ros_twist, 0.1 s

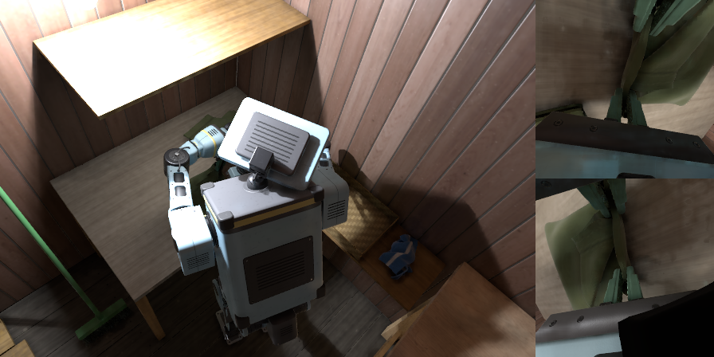R 403 -16 58, 16 39 -91, 21 -91 -35, 10. L 505 3 53, -12 33 -94, -20 92 35, 10. Base. Camera -481 331 1446, 50 -30 -81, -38 -92 11

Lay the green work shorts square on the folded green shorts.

right_twist: {linear: {x: 0.003, y: -0.023, z: -0.049}, angular: {x: 0.10, y: 0.03, z: -0.01}}
right_gripper: {position: 0.006}
left_twist: {linear: {x: 0.002, y: -0.018, z: -0.046}, angular: {x: 0.09, y: 0.01, z: 0.00}}
left_gripper: {position: 0.005}
cmd_vel: {linear: {x: 0.000, y: 0.000}, angular: {z: 0.00}}
